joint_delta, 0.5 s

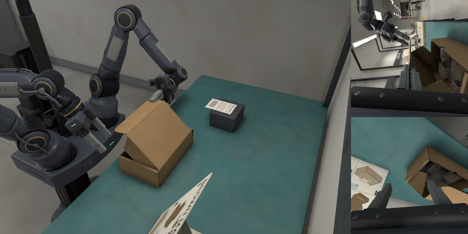R joints -65 -12 -37 113 -33 55 0, 408 -171 188, 51 18 -84, -53 84 -14, 75. L joints -11 23 -33 114 75 95 -61, 408 103 171, 8 -100 2, 20 0 -98, 2. Torso joints 454. Base. Camera 919 -594 724, -41 69 -59, 87 49 -4

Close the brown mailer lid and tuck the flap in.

R472618417366674622177501 L541541529500503516222498 B500500500
